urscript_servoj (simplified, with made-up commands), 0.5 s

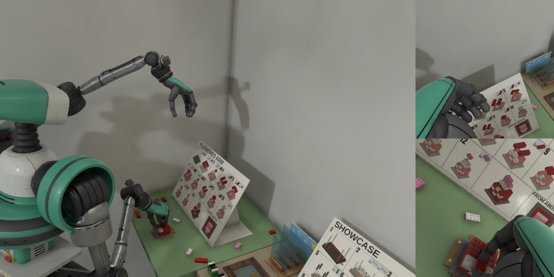R joints 2 11 -25 125 -21 -93 54, 420 -144 45, 4 5 -100, 87 -50 1, 4, tips 15 34 124, 15 61 125, 7 44 67, -10 41 59, -21 40 54. L joints 125 -11 -81 35 111 -79 26, 510 -197 499, -27 -22 -94, -82 57 10, 45, tips 15 -17 124, 21 -77 125, 4 -77 125, -13 -77 122, -28 -80 109. Torso joints 267. Base. Camera -427 -862 878, 79 47 -38, 52 -85 3
right: servoj([0.0400, 0.1982, -0.4436, 2.1819, -0.3652, -1.6191, 0.9379])
right: rq_move(245)
right: set_thumb([0.015, 0.034, 0.124])
right: set_index([0.015, 0.061, 0.125])
right: set_middle([0.007, 0.044, 0.067])
right: set_ring([-0.010, 0.041, 0.059])
right: set_little([-0.021, 0.040, 0.054])
left: servoj([2.1786, -0.1995, -1.4187, 0.6191, 1.9449, -1.3743, 0.4535])
left: rq_move(136)
left: set_thumb([0.015, -0.017, 0.124])
left: set_index([0.021, -0.077, 0.125])
left: set_middle([0.004, -0.077, 0.125])
left: set_ring([-0.013, -0.077, 0.122])
left: set_little([-0.028, -0.080, 0.109])
set_torso([0.267])
set_base([0.000, 0.000, 0.0000])

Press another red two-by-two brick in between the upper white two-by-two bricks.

right: servoj([0.0277, 0.2023, -0.4440, 2.1742, -0.3678, -1.6006, 0.9466])
right: rq_move(255)
right: set_thumb([0.015, 0.038, 0.123])
right: set_index([0.017, 0.057, 0.124])
right: set_ring([-0.010, 0.041, 0.060])
left: rq_move(135)
left: set_index([0.021, -0.078, 0.125])
left: set_little([-0.028, -0.079, 0.109])
